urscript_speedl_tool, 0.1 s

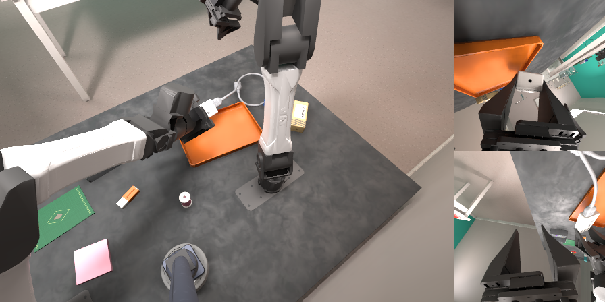R -28 424 668, -60 80 4, 47 39 -79, 45. L -115 562 440, 26 62 74, -51 -57 65, 45. Camera 630, 0 85 52, 100 0 0

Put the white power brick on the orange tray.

speedl(in_tool([0.000, 0.000, 0.000, 0.00, 0.00, 0.00]), a=5) # right
rq_move(104) # right
speedl(in_tool([-0.020, -0.071, -0.019, 0.37, 0.01, -0.56]), a=5) # left
rq_move(137) # left
